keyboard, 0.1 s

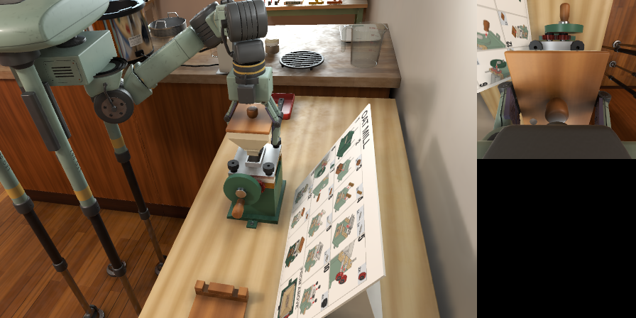R -4 440 679, 0 100 0, -97 0 24, 85. Base. Camera 645, -5 60 80, 100 9 0

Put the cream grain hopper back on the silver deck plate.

> a1 f2 x10
